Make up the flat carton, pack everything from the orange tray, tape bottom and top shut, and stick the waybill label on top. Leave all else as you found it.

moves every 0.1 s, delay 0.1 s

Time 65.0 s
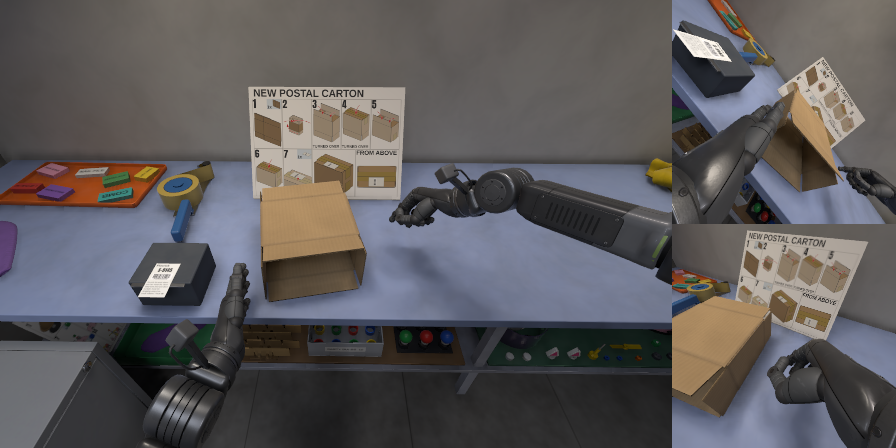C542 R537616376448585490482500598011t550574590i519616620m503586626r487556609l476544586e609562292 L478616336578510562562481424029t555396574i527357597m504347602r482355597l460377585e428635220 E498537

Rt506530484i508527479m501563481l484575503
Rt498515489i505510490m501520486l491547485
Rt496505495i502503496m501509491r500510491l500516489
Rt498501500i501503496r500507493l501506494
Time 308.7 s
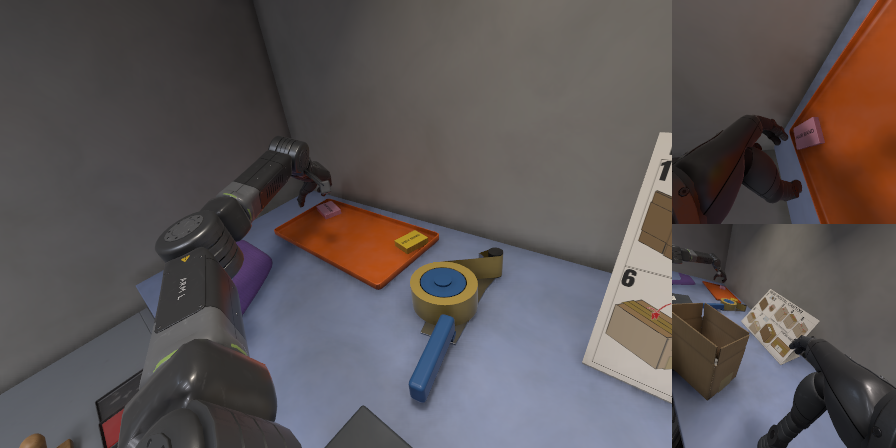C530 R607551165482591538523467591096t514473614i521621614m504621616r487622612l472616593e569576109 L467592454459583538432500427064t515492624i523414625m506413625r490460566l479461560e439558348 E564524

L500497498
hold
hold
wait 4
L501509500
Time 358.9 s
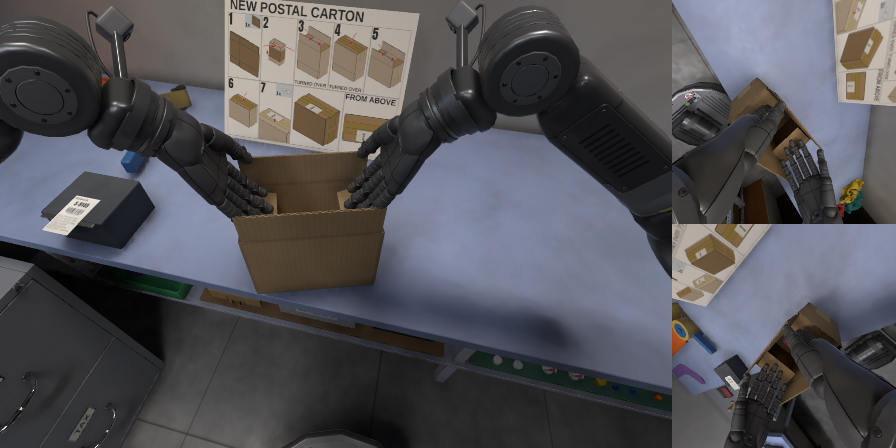C551 R498568329404528502528593523031t564600574i527644597m505650605r482645597l461622585e602567300 L489568328594528519531407482031t563399574i527357597m504350606r483356598l460378585e387553278 E494544

R507526500499500484500t493503501m500503496 L492526499496500515500t491496501m499497497
R514524501499501486500t489505500r500501500 L486524499496500513500t485493500m500496496
R514517501498501491500t483510500m499504496l499501499 L486517500496499508500t485491499
Rt481511499m499508492 Lt483489498r500495495
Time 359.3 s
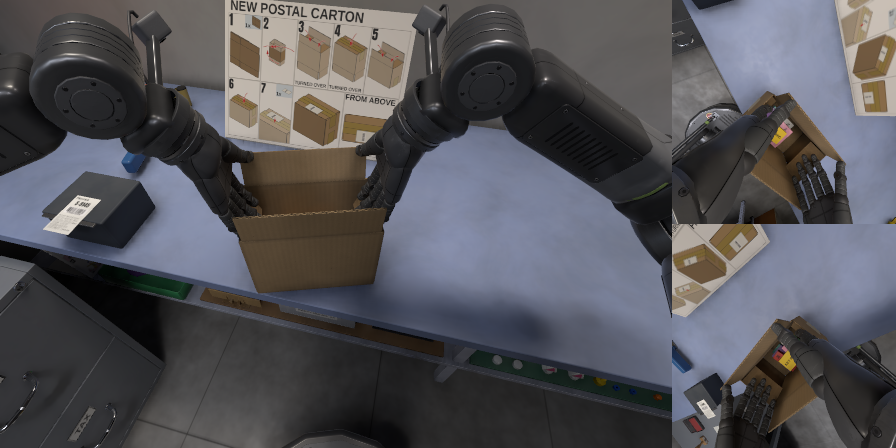C551 R500574329410544502543586527035t574593575i527642599m506644611r483641603l460623584e599564303 L488574328588543519546413481036t573406576i527358597m503354610r483362605l460379587e390551282 E494544

Rt477513498r499505494 L488512501495498502500t480488498r499492491l500498498
R509510504495503499500t474514498m498512487r499506492l500500501 L489510502495498501500t477487498m500491490r498490489
R502504503494503503500t473514498i499503496m497514485r499507492 L496504502496498496500t476486498m500490489r498489488
R496497502494502508500t469516497m498514484r499509490 L502496503496499491500t472485498i499498499m500489488r498489487
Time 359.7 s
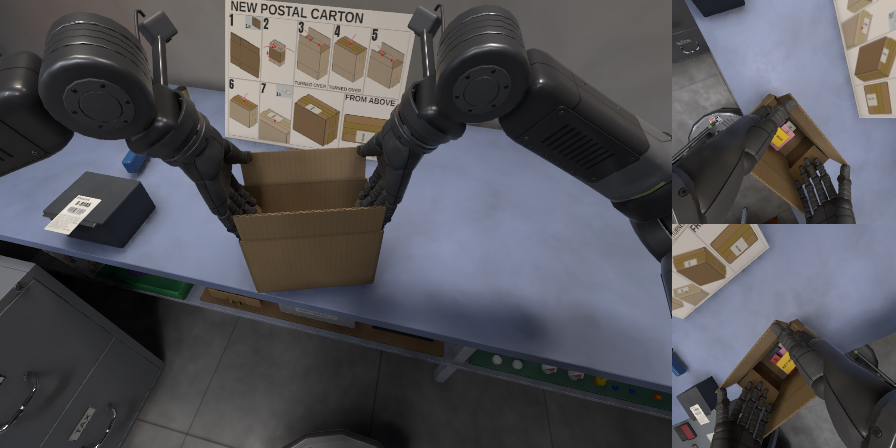C551 R500574329410544503543586527035t574593575i527641600m505644611r482639604l460624584e599564303 L488574328588544519547414481036t573406575i527358597m504353609r483361604l460378586e390551282 E494544

R495488500493501513500t467516497i500504496m498514483r500507492l499500500 L503487502496499486500t471486499i500499500m501490489r499491489
R496481498493500516500t465514498i500501499m501511486r501504494l499500500 L500480501497499483500t469488500m501493490r500495493
R501478497494500516500t465510500i500499501m501508489r501499501 L496478498498500482500t472491501m501494491r500499498
R507472500496500515500t495501500m501505493r500498503 L492475497499501483500t476494500m500496493r500502503
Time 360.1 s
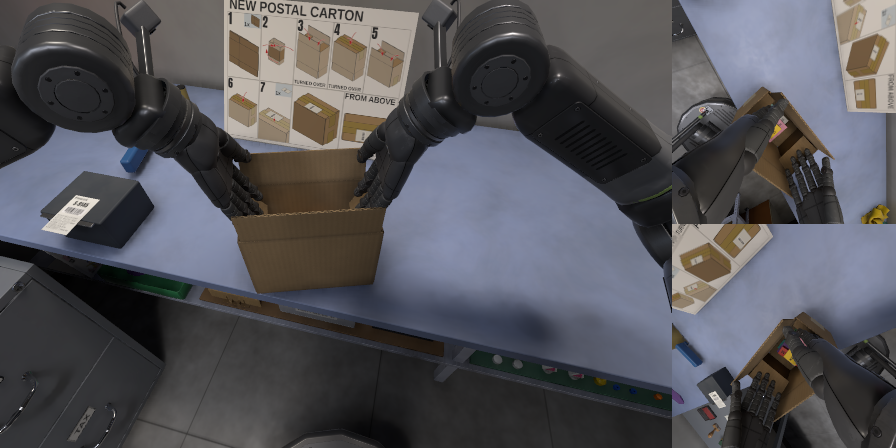C551 R498568328404528502528593523029t542608573i526645596m503659594r482647594l460624585e602567299 L489567328594529520533407482030t557395572i527356597m504343598r482350591l460377585e387553278 E494544

R511471499497500513500t510498501m501502496 L490474497499500485500t479497500m500496494r501504505
R512471500498500512500t513497501m501501498l500501499 L488471497500500487500t496500501i500499499m500498496r501504504e488499485
R512472500499500510500t508498500m500495508e514497491 L488471497500500489500t509502502m500502503r500502502
R512474500499500509500t507498500m500494509 L488473498500500490500t512503502m500506508
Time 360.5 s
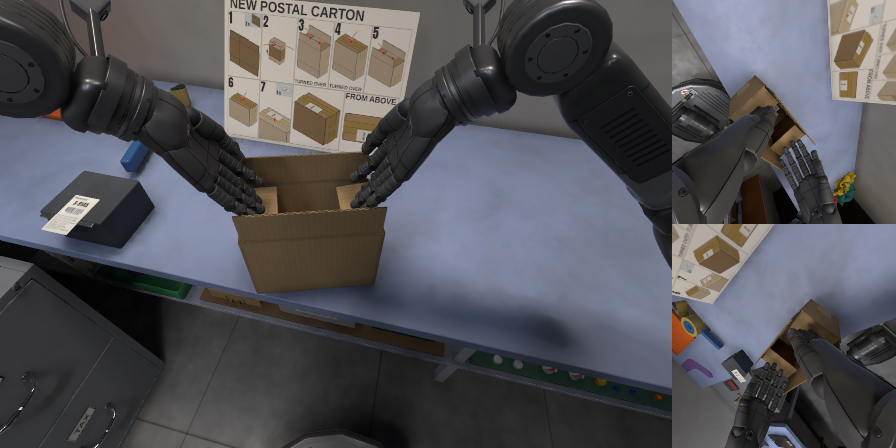C551 R502556328401511501511597519032t550606575i526644596m504662590r482645597l459624584e607567295 L485556327597512519515403482029t541392573i526356596m505340593r483355597l460377585e382553271 E494544

R508482500500500506500t504499500m500493510 L492482499501500493500i501499499m500506508
Rt503499500m500496505 L497493499t503501500m500504505r500500501
Rt502499500
R500500499t499500500 Lt501500500
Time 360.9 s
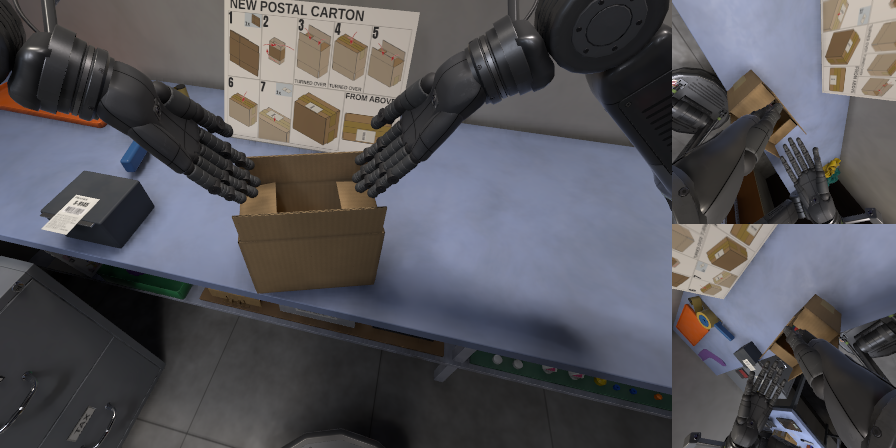C551 R505550329400504501505598519030t555604574i526644596m504654602r482645597l459624584e609566294 L483550327598504519507402482029t552395574i527355595m505346601r482354597l460377585e380554270 E494544

Rt501500500 Lt501501500
Lt501501500
Lt501500500
L500500498
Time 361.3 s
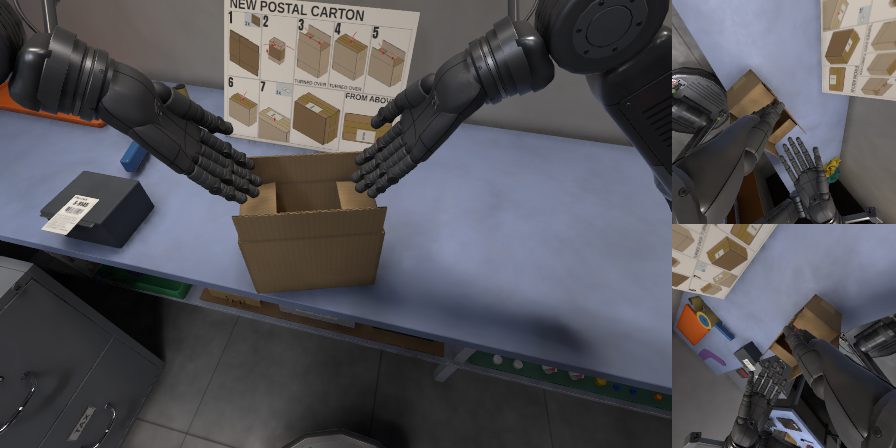C551 R505550328400504501505598519030t556604574i526644596m504654602r482645597l459624584e609566294 L483550327598504519507402482030t555396574i527355595m505347602r482355598l460377585e380554270 E494544

Rt499500500 Lt501500500
hold
Lt499500500
Lt499500500
Lt501500500
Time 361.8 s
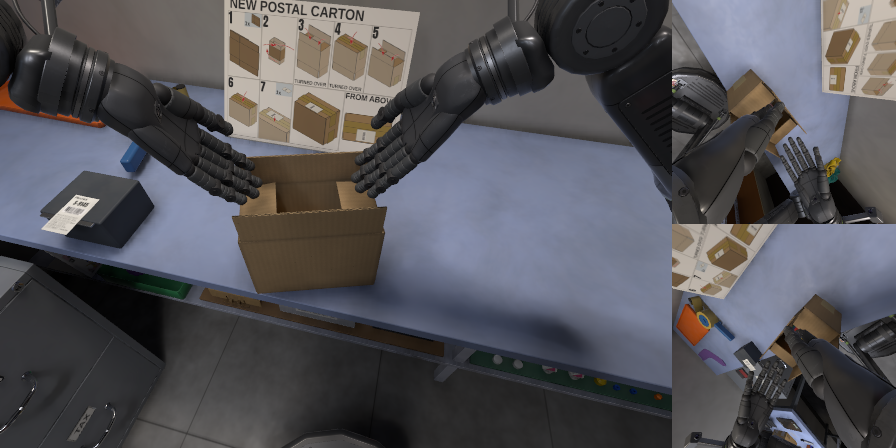C551 R505550328400504501505598519030t555604574i526644596m504654602r482645597l459624584e609566294 L483550326598504519507402482030t554396574i527355595m505347602r482355598l460377585e380554269 E494544

R498495503498494501500 L502496498497502499500t501500500
R493489510495484502500 L506491494492505497500
R489484516493476502500 L509486491488507495500
R487484518492474502500 L510486489488507494500t501501500
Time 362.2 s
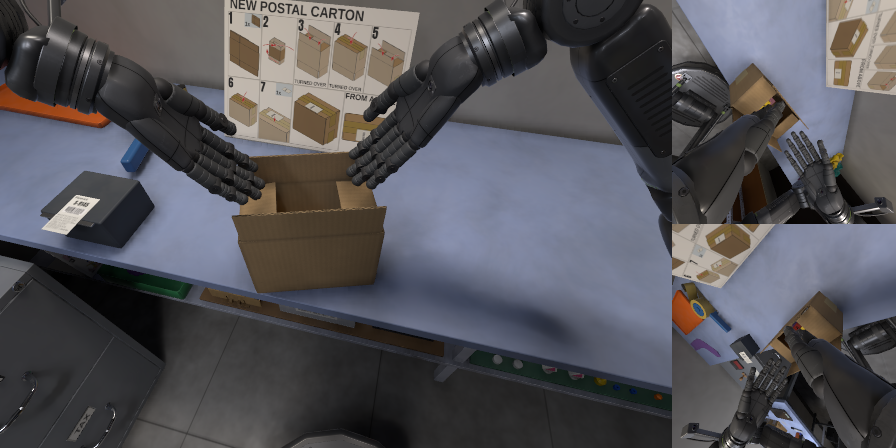C551 R502546332402502483500599514030t555604574i526644596m504654602r482645597l459624584e601566300 L485547324599502514503400491030t556396574i527355595m505347602r482355598l460377585e382554272 E494544

R484486520493476503500 L512488484490506495500
R482489523495481503500 L516491477492505496500t499500500
R479494528497487502500 L519496469t499500500
R477500533498494500500 L523501463500501499500
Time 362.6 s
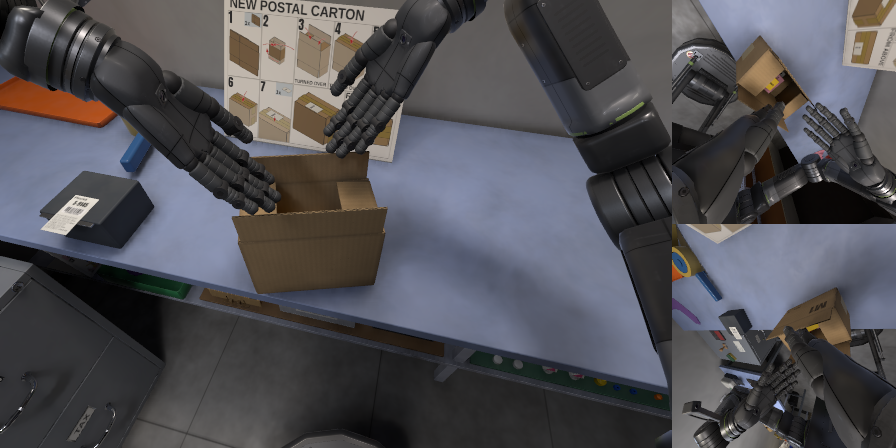C551 R496542340410496456494600505030t555604574i526644596m504654602r482645597l460624584e583560309 L491544316600498507498400502031t555396574i527355595m505347602r482355598l460377585e384553274 E494544

R478511531499498500500 L521511465502499499500
R484523523 L516523473
R492526508 L509526490501500500500
R499518493 L503517507
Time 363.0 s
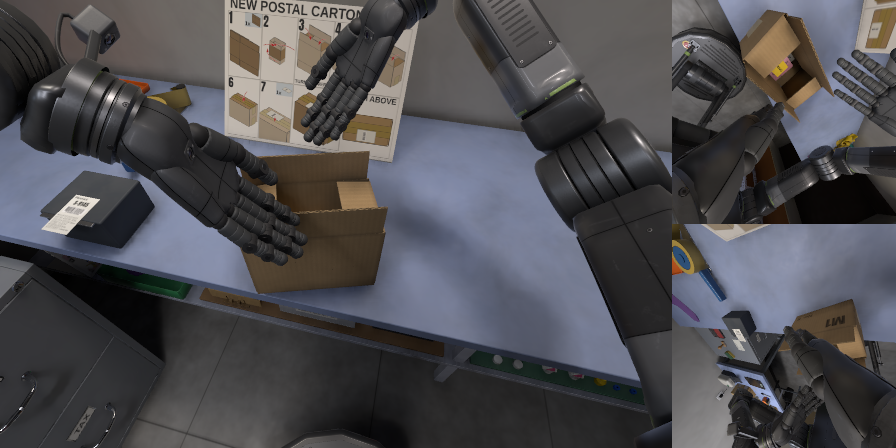C551 R489549350412496453494600503030t555604574i526644596m504654602r482645597l460624584e573560312 L497551306600496508496400500031t555396574i527355595m505347602r482355598l460377585e383556273 E494544

R503507482 L500506519498501500500
R504501477 L499502524496502500500
R503502476r499500499 L499502526495503500500i500501501
R502505476r497500499 L499504526496503500500i502502502
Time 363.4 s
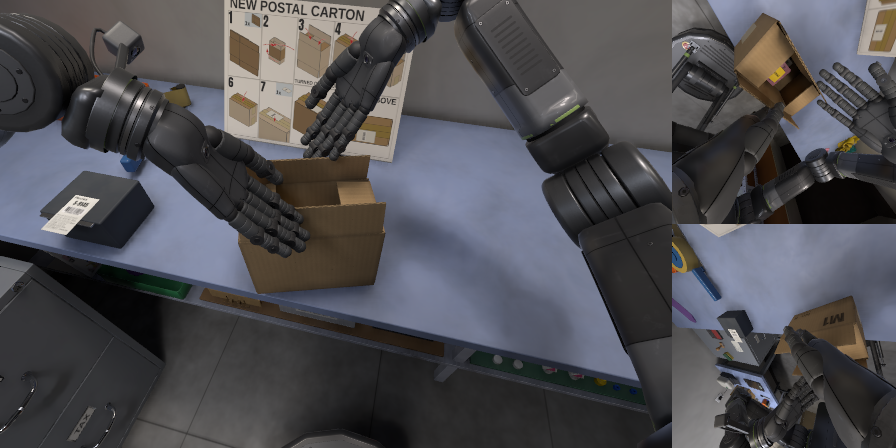C551 R490551342411496455494600505030t555604574i526644596m504654602r490646596l460624584e579565310 L497553314600497506497400506030t555396574i521355595m505347602r482355598l460377585e386558276 E494544

R502509476r492499502 L499508526496503500500i504501501
R501513477r488499502 L499511526497503499500i509501500
R500517480r486498503 L499513525497503498500i512501501
R501517484r486495505 L499514524498502498500i513500500e509507508
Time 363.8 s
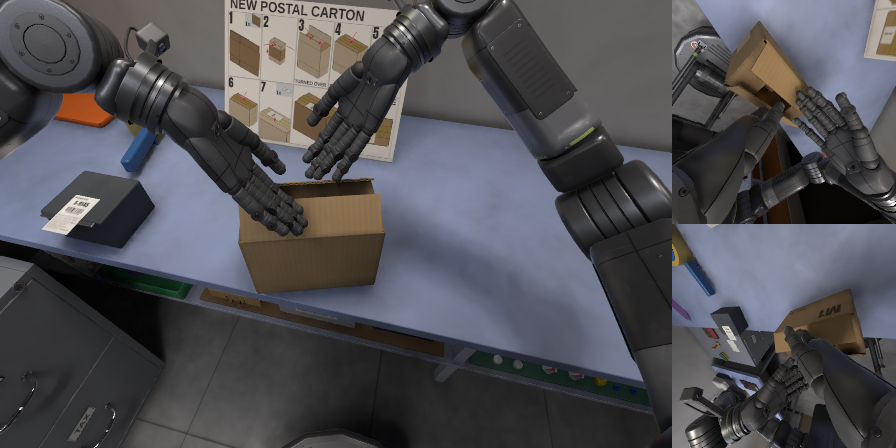C551 R491556334411498454494600506030t555604574i526644596m507653602r483642601l460624584e584570307 L496557325600497501497401515028t555396574i521359599m502347603r482355598l460377585e391561281 E494544

R501513489r491500498e508509495 L499513518499502499500i512500500
R499509494m496500499r499503496 L500507510i509500499
Rr503504495 L500503503m504497497
Rm495503496r503504495 Li498498499m508497497
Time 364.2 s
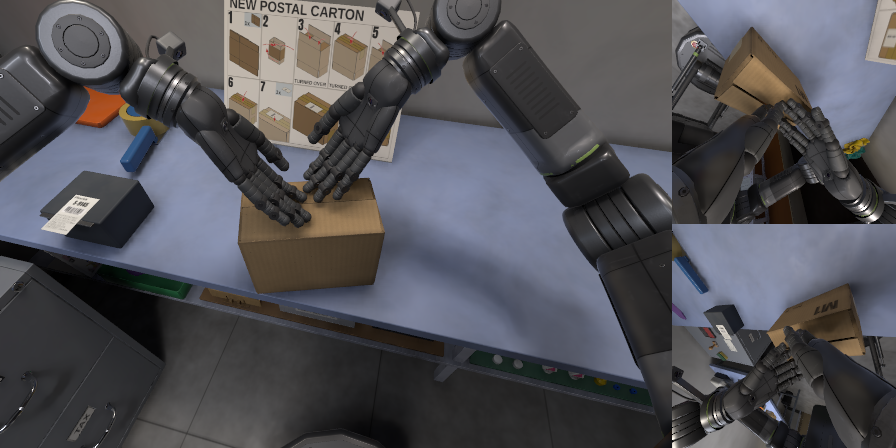C551 R491559332411497454494600505028t555604574i526644596m509650605r480641602l460624584e586572306 L496560328600496500496402517026t555396574i532359598m498350606r482355598l460377585e393561282 E494544

Rm494503497 Li495499500m509496496
R500501499 Li495498499m510496496
Rm493503497r500503496 Lm511495495
R500500500m492504496 L500500499i497499499m509493492
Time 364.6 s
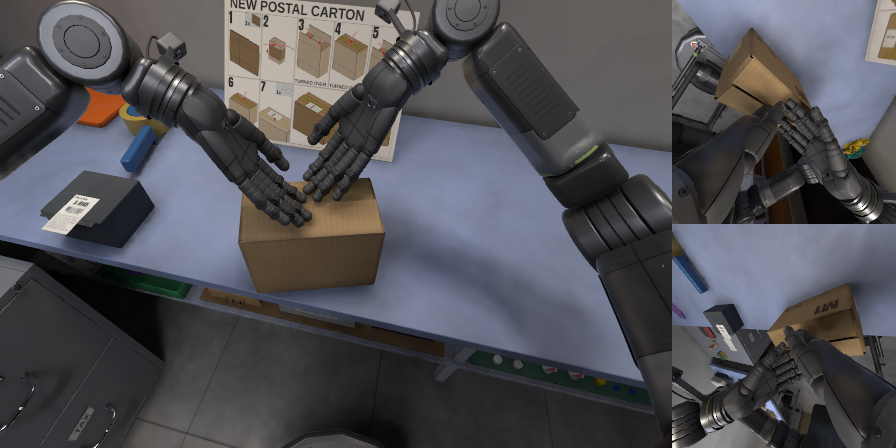C551 R491559332411496454494600505028t555604574i526644596m506650605r482642602l460624584e586572306 L496560328600496500496401517027t555396574i529357597m500351607r482355598l460377585e393561282 E494544

R500494503 L501494491504499500500i497499499m510492491
R499486508m493505495 L501487482506497501500m510492490
R499479511m496506493 L501480477506497501500i495500500m510493490
R499476512m498506493 L501477476505497501500i495500500m508493490
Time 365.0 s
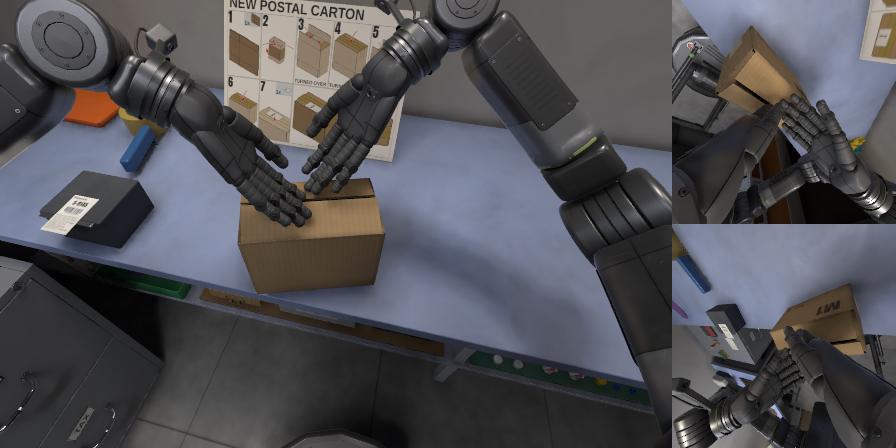C551 R490553335411496454494600504030t555604574i526644596m499654601r482642602l460624584e584569307 L496554322600497503496401510029t555396574i530357598m508347603r482355598l460377585e390559280 E494544

R501472510501500499500 L499473483506498501500i494499499m505495492
R504470507504499499500m504499501 L496470490508499501500i494499499m504495493
R513474507511497496500m505497504 L487475500516500503500i498499499m496498497
R523482509520494492500 L477484507525502506500i501500500m498503504
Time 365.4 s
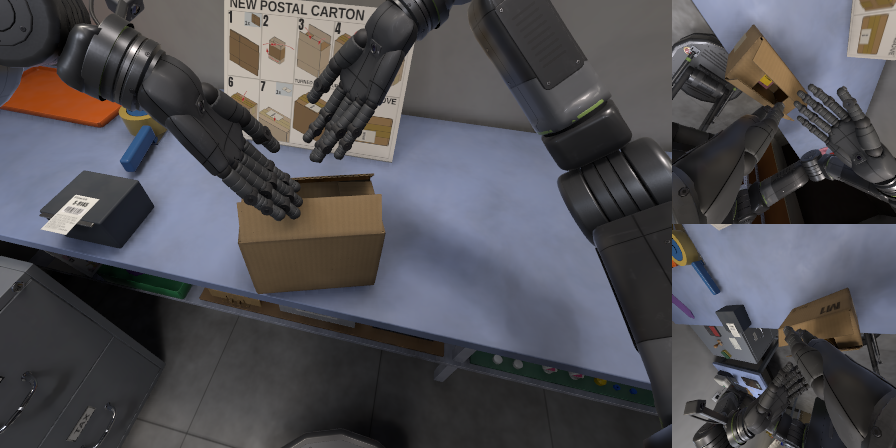C551 R492544339412502452496599510031t555604574i526644596m502655600r482642602l460624584e581560310 L494545320600498504498400498032t555396574i524356596m511342597r482355598l460377585e387553278 E494544

R533489512528491489500m502498502 L469492512533504508500i502500500m494504505
R538494512533489487500 L464496515537505510500
R540497513534489486500 L462498515537505512500i501500500m496501501
R540497512535489486500e524477490 L462499514536505514500
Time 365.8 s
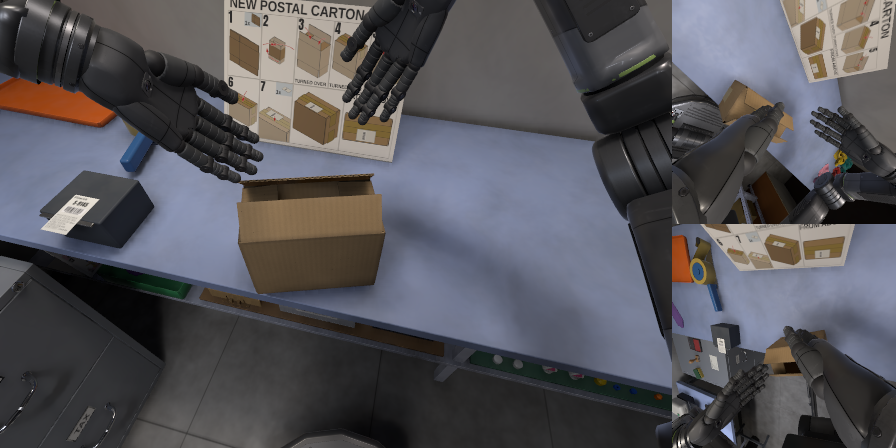C551 R507542344423538449508586551030t555604574i526644596m504653602r482642602l460624584e586550308 L480543326599511500509413451030t555396574i526356596m505347602r482355598l460377585e381554270 E494544

R540498511535489486500e530477486 L462499514536505517500
R541498510535488486500e533484483 L462498514535505519500
R540499510535488486500 L462498513533504521500e487497478
R540499510535489486500 L462498513532504523500
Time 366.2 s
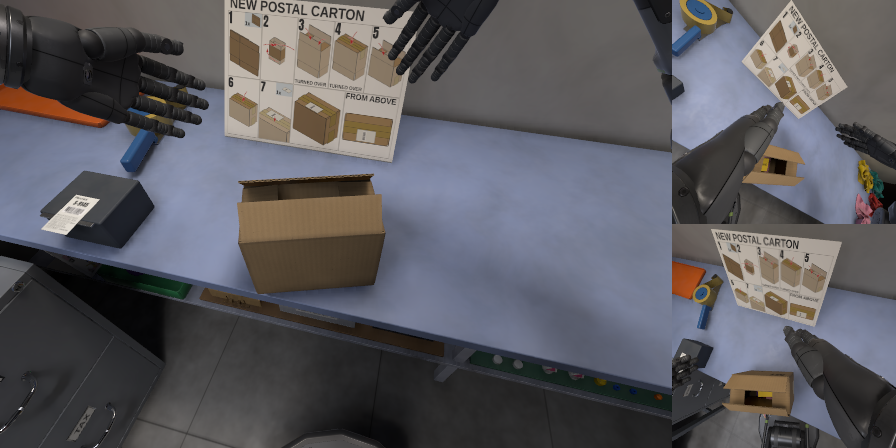C551 R524543349441573465510550586030t555604574i526644596m504653602r482642602l460624584e598543302 L464544332594534504521451416030t555396574i527356596m504347602r482355598l460377585e375554261 E494544

R540499510535489486500 L461498513531505525500
R540500508534489486500 L462498511529505527500
R540501508534488486500 L462498511527504528500
R540501508535488486500 L461498511526504530500
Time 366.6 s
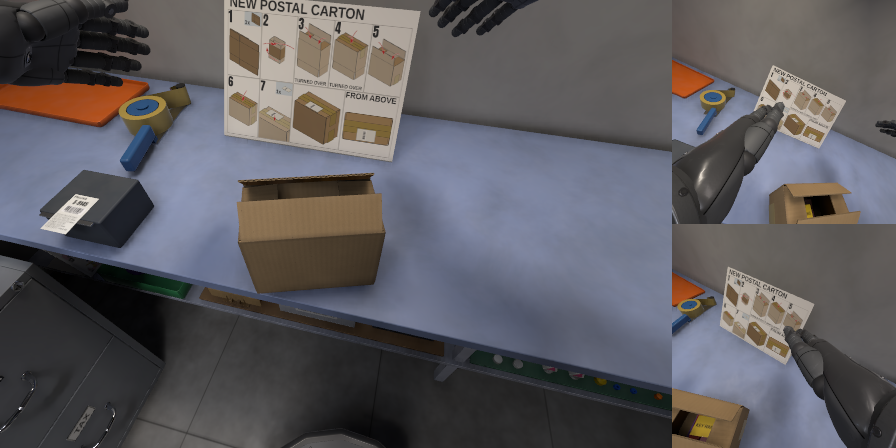C551 R543544355463593503498496600030t555604574i526644596m504653602r482642602l460624584e612546293 L446544339574565521523504403030t555396574i527356596m504347602r482355598l460377585e371553253 E494544

R540502509535489487500 L461499510524504532500
R541503509535489487500 L461499510523503533500
R541504509535488486500 L461499510521503534500
R538504507532489487500 L461500509519503535500e496496486
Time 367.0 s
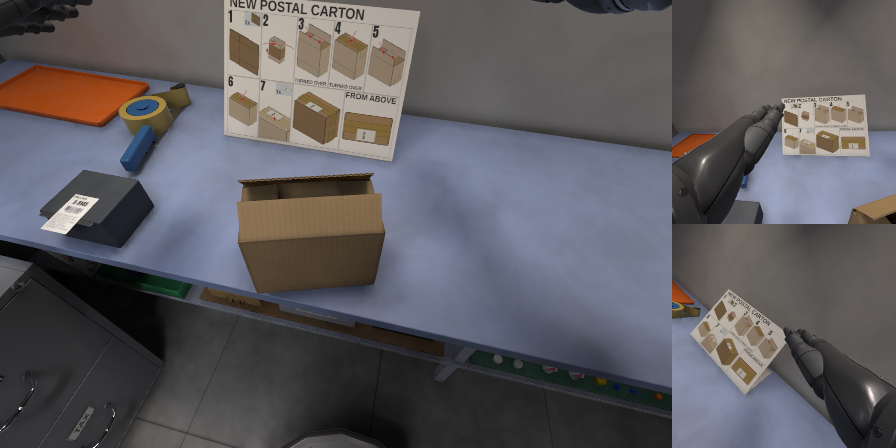C551 R558545360476589539480456588030t555604574i526644596m504653602r482642602l460624584e626554276 L431545344545580539510539408030t555396574i527356596m504347602r482355598l460377585e368553247 E494544

R525502504521493492500 L460500509517502536500e496496486
L462500508516502534500e496497485
L475501505510501522500
L489501502
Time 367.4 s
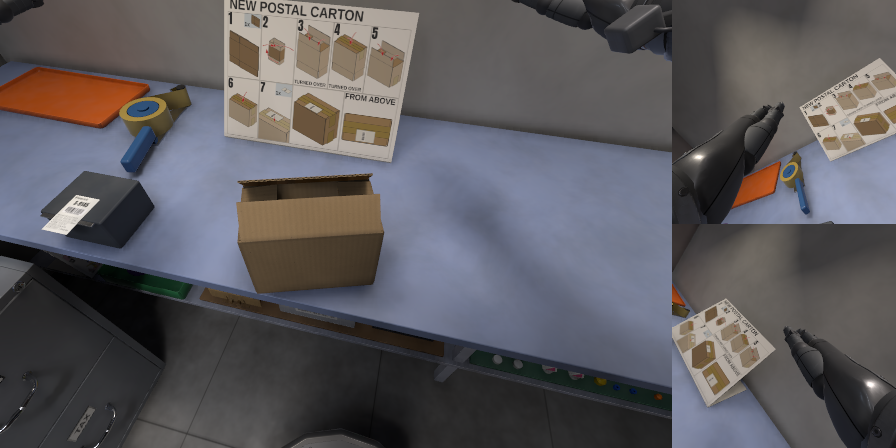C551 R564546362480582554471443577030t555604574i526644596m504653602r482642602l460624584e631555268 L415546348510582556486557419030t555396574i527356596m504347602r482355598l460377585e367552242 E494544

R500500500500500500500
hold
hold
hold
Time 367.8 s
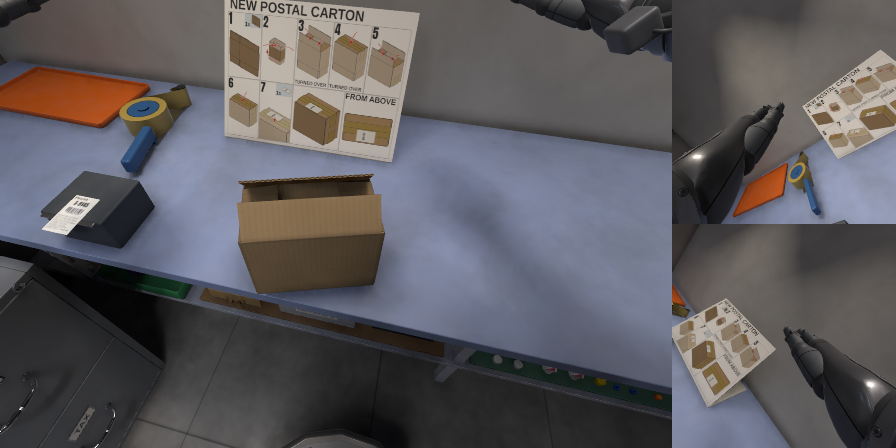C551 R564546362480582554471443577030t555604574i526644596m504653602r482642602l460624584e631555268 L415546348510582556486557419030t555396574i527356596m504347602r482355598l460377585e367552241 E494544

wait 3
B501501497
B504505487
R499499499 L500499500 B508510473
B511514460
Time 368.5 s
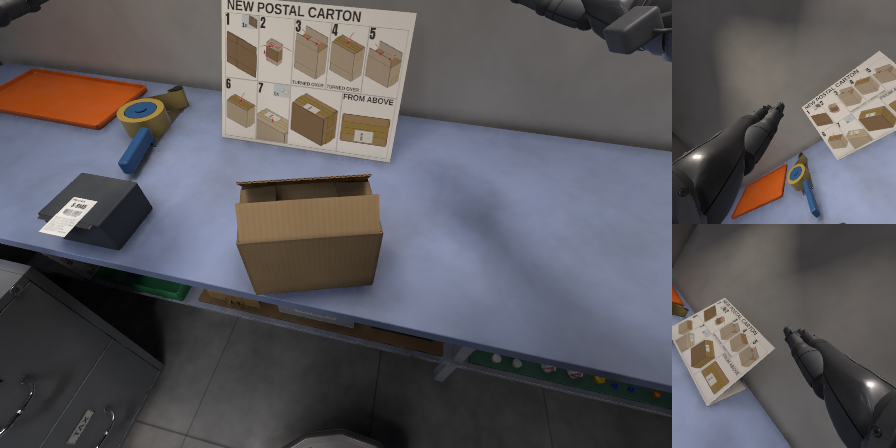C551 R564546362480582554471442577030t555604574i526644596m504653602r482642601l460624584e630555267 L415546348509582556486557419030t555396574i527356596m504347602r482355598l460377585e366553244 E494544

L497500502500500500500 B515518449
B518522440
L499500500 B520524432
B521525429
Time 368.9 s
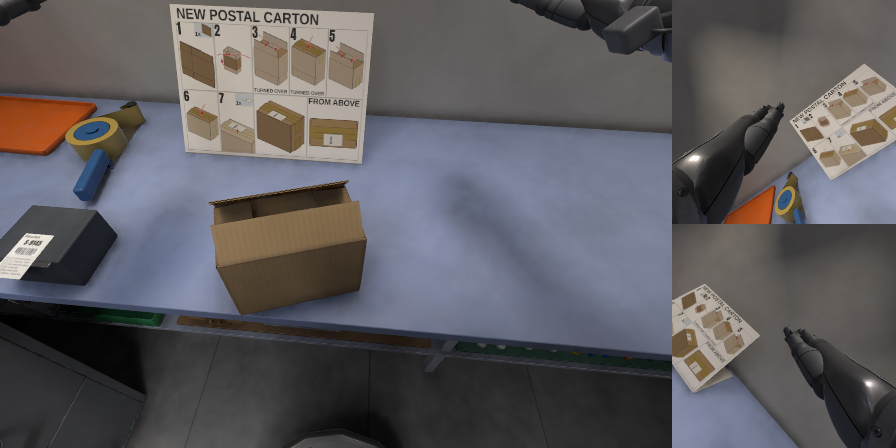C551 R564546362480582554471443577030t555604574i526644596m504653602r482642601l460624584e631555265 L415546349509582556486557419030t555396574i527356596m504347602r482355598l460377585e366552246 E494544

B522525427
B522525428
L501499500 B520523433
B518521440
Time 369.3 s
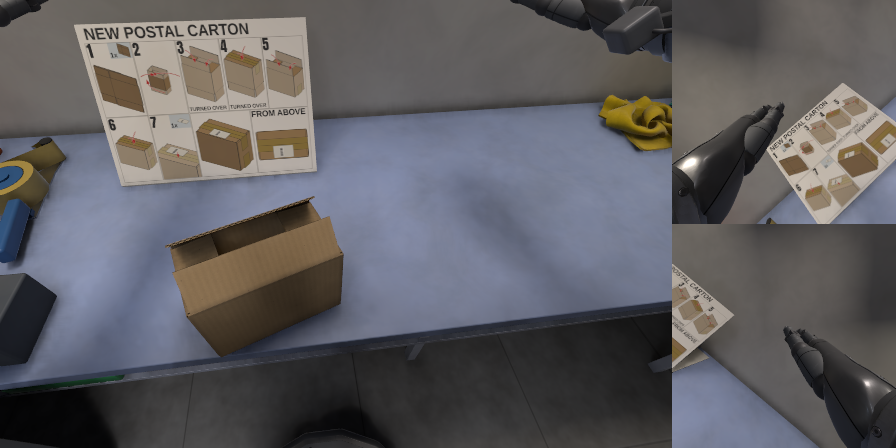C551 R564546362480582554471443577030t555604574i526644596m504653602r482642601l460624584e631555265 L415546348510582556486557419030t555396574i527356596m504347602r482355598l460377585e366552246 E494544

B515518450
B511514461
B507509474
Rr500503496 B503504488
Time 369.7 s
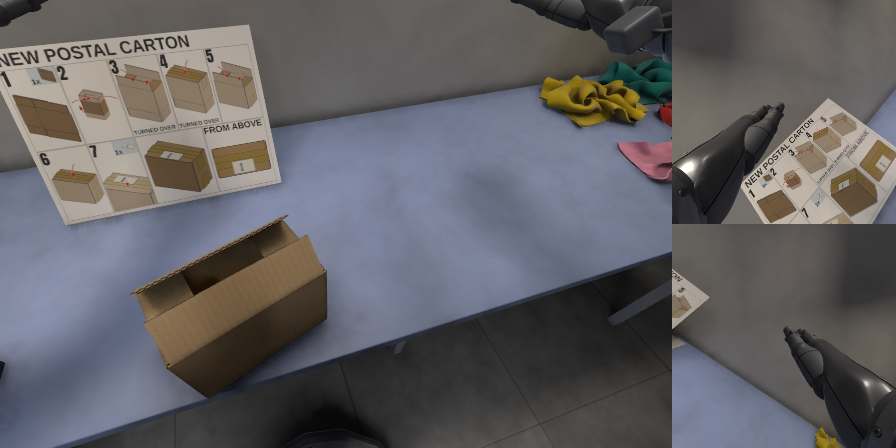C551 R564546362480582554471443577030t555604574i526644596m504653602r482642601l460624584e632555267 L415546348510582556486557419030t555396574i527356596m504347602r482355598l460377585e367552241 E494544

hold
hold
hold
hold
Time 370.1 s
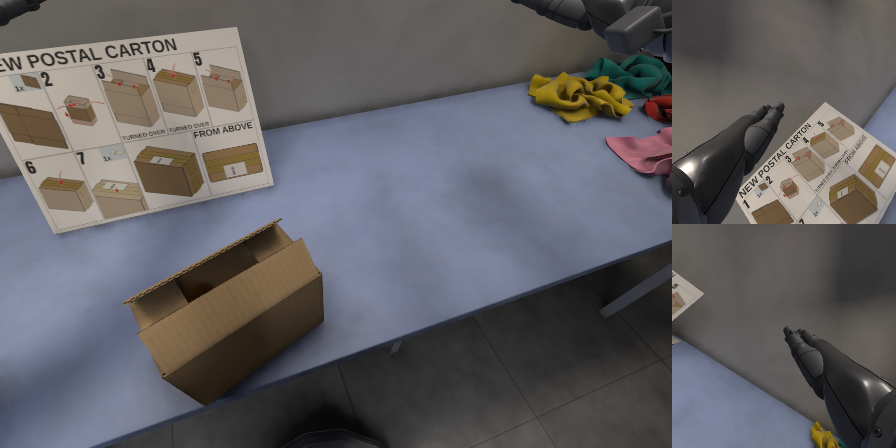C551 R564546362480582554471442577030t555604574i526644596m504653602r483642601l460624584e631555268 L415546348509582556486557419030t555396574i527356596m504347602r482355598l460377585e367552242 E494544

hold
hold
hold
E501500
E514499
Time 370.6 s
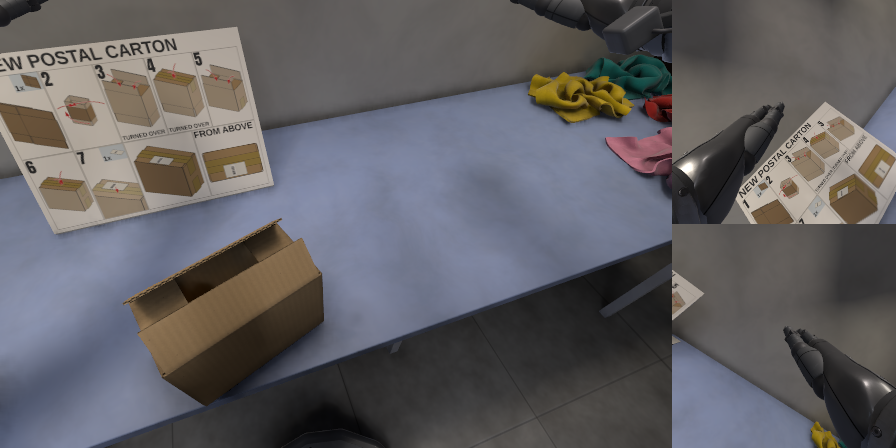C551 R564546362480582554471443577030t555604574i526644596m504653602r483642601l460624584e631555268 L415546348509582556486557419030t555396574i527356596m504347602r482355598l460377585e367552242 E494544

E541496
E575491
E604488
E618486
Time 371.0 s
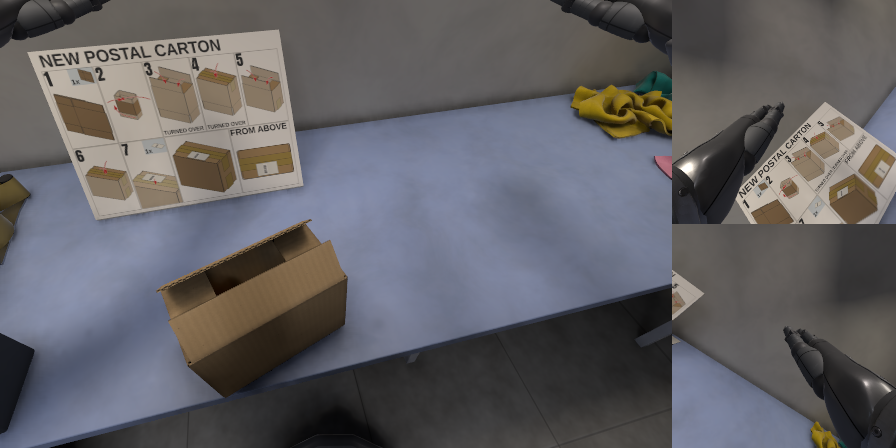C550 R589547347491582557487443581030t555604574i526644596m504653602r483642601l460624584e636556241 L440546363520582553470557423030t555396574i527356596m504347602r482355598l460377585e372553268 E506543

E617486
E597489
E563493
hold
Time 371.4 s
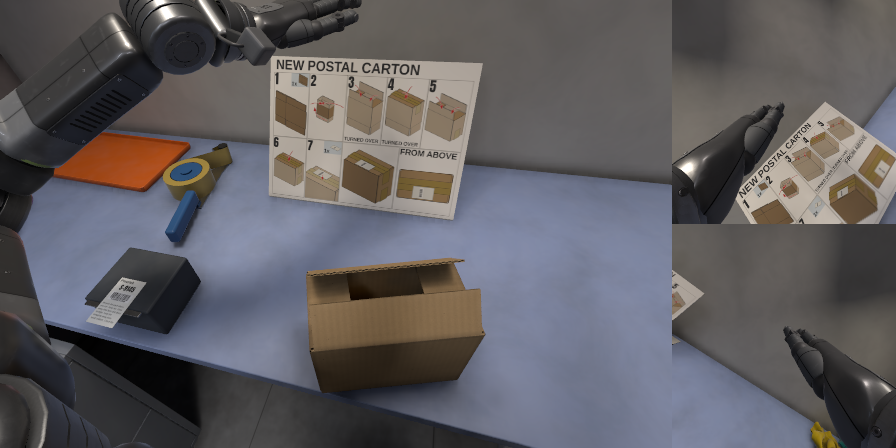C545 R634549293518582555525443578030t555604574i526644596m504653602r483642601l460624584e627558177 L509548375542582538438557445030t555396574i527356596m504347602r482355598l460377585e405555322 E533539

hold
hold
hold
hold
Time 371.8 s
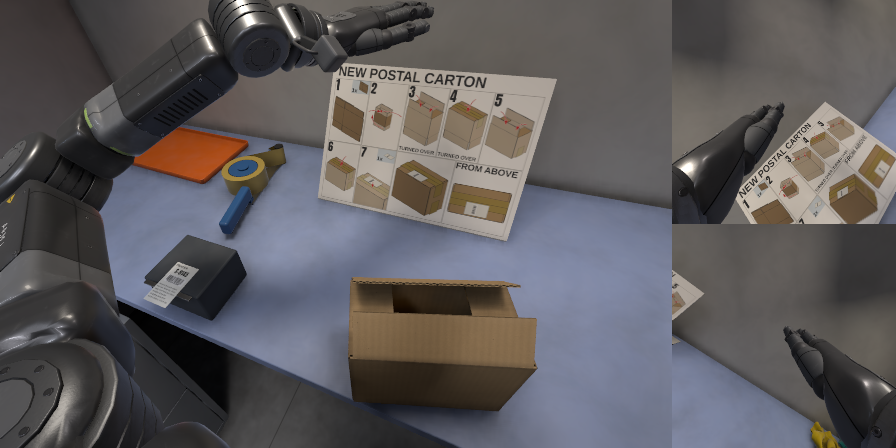C545 R638549283521582553531443576030t555604574i526644596m504653602r483642601l460624584e623558168 L519548374545582535435557450030t555396574i527356596m504347602r482355598l460377585e412555328 E537539

hold
Lr500498498
Lt507504502i500503504m500501501
Lt522527517i498513514m500510510r501501501l500501501
Lt518556535i496525521m500522517r502514513l502504505
Lt487581545i495532522m500536519r504523518l506510511
Lt442588532m500535513r504528517l510517516
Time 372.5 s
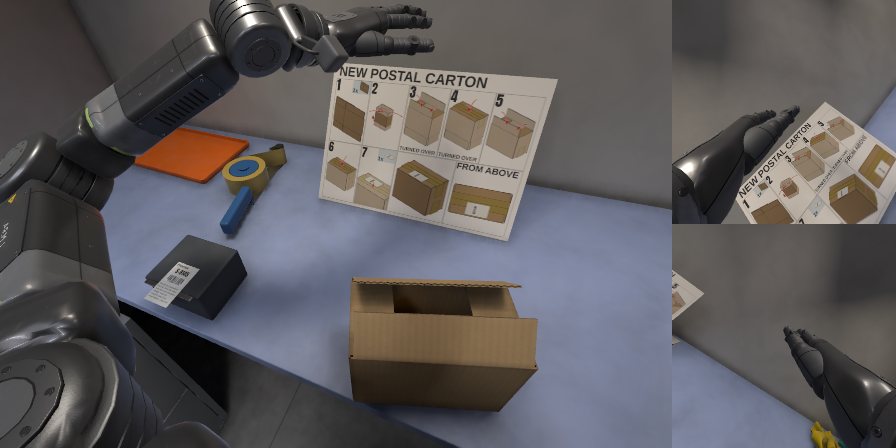C545 R638549283521582553531443576030t555604574i526644596m504653602r483642601l460624584e623558168 L519548374545582535435557450051t577436601i523375615m504364616r484365608l462380588e412555328 E537539

Lt448560514i498513506r503520509l508511510
Lt465531499m500509501r501511504
Lt487511497r500507502l502503502
L498500500500499500500t493498500i500502501m500503500r500506501l501503502
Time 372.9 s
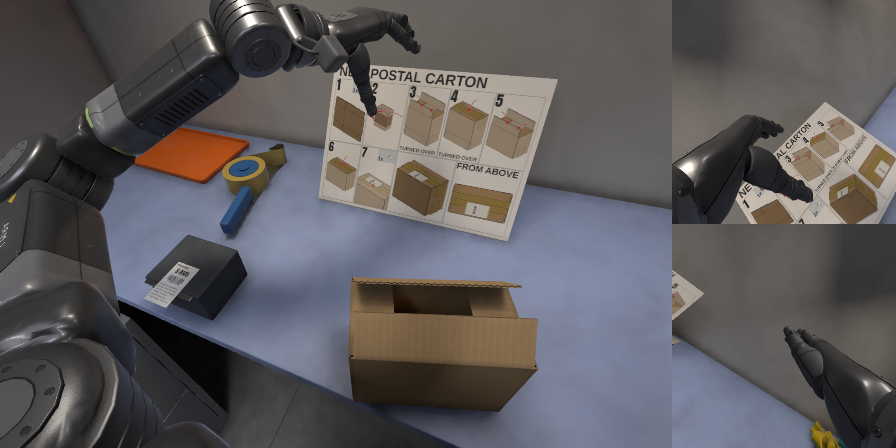C545 R638549283521582553531443576030t555604574i526644596m504653602r483642601l460624584e623558168 L519548374545582535435557450096t518511624i521395624m504393625r487391621l471396602e412555328 E537539

L487508503496489499500t497490501i500507501m500508500r500510500l501505503
L472518506491475498500t499485501i500512501m500512500r500512500l501508504
L461523509489466497500t500488500i500512500m500512500r500512500l501510505
L458524510489463497500t500490499i500510499m500512500r500512500l500510504
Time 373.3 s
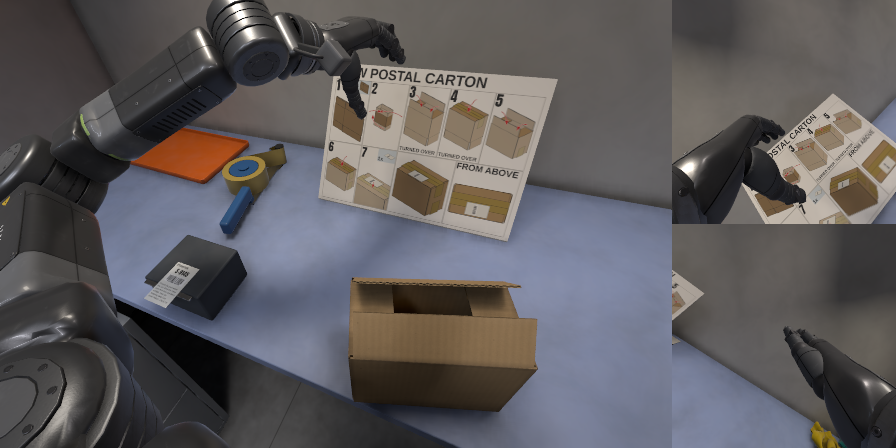C545 R638549283521582553531443576030t555604574i526644596m504653602r483642601l460624584e623558168 L510555377536585538453552428075t515496625i521408626m504405625r487405622l473405607e408555326 E537539

L459524511488463497500t500489500i500511500m500512500r500512500l500511502
L460525512488463497500t500494500i500505500m500512500r500511500l500504500
L460526512488463498500t500495500i500505500m500505500r500505500l500502499
L460526511488464498500t500499500i500501500m500499500r500504500l500503500
